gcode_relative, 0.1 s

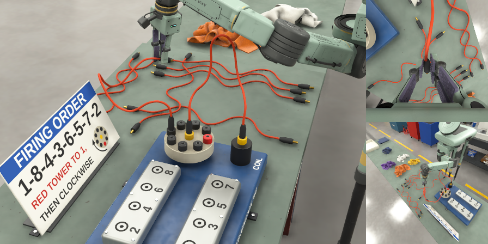R 732 250 220, 12 -2 -99, 86 -49 11, 15. Base. Camera 93 1443 911, 35 -74 -57, -90 -43 0

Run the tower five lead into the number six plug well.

G91 G1 X-17.2 Y15.5 Z15.6 A1.3 B-1.5 C-5.9 S0.2
